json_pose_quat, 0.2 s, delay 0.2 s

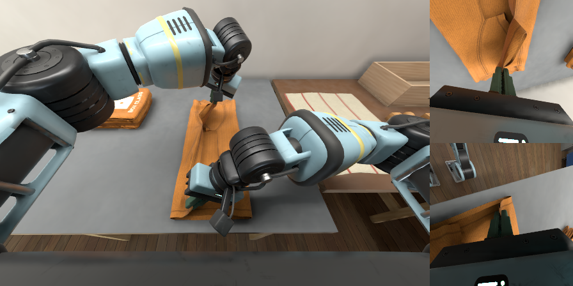R 319 55 33, -14 57 -81, 4 82 58, 3. L 656 2 88, 34 18 -92, 31 91 29, 3. Base. Head 0 52. Camera 221 0 394, 62 0 -79, 0 -100 0
{"right": {"position": [0.319, 0.055, 0.033], "rotation": [0.072, 0.004, -0.951, -0.302], "gripper": 0.003}, "left": {"position": [0.656, 0.002, 0.088], "rotation": [0.156, 0.180, 0.964, 0.122], "gripper": 0.003}, "base": [0.000, 0.000, 0.000], "head": [0.001, 0.908]}

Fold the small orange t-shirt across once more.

{"right": {"gripper": 0.006}, "left": {"position": [0.656, -0.022, 0.049], "rotation": [0.168, 0.228, 0.945, 0.165], "gripper": 0.006}, "head": [0.000, 0.906]}
